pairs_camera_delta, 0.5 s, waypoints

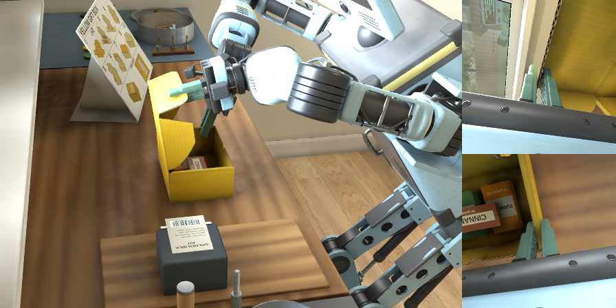R -68 -60 1672, -36 85 39, -22 -48 85, 9. L -123 -126 1450, -96 27 -9, 19 84 51, 8. Base. Camera 823, 2 -88 -48

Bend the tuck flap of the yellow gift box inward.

R: position x=+0 y=+6 z=+4 rotation rx=+0.3 ry=+0.3 rz=-0.7 grip=-1 | L: position x=+4 y=-9 z=-4 rotation rx=+2.7 ry=+5.5 rz=-10.8 grip=+15 | base forward=+0 left=+0 turn_left=+0.0
